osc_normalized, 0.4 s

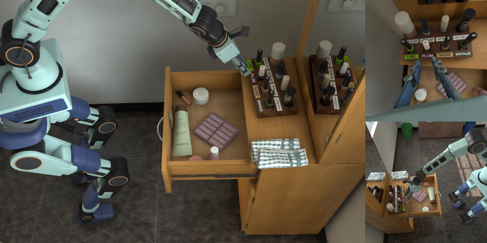R 685 -126 846, 50 -1 -86, -2 -100 0, 30. Base. Camera 281 -912 1817, 12 55 -83, 95 -30 -6

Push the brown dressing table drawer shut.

[-0.505, 0.254, -0.143, -0.003, 0.063, -0.133, 0.55, 0.000, 0.000, 0.000]
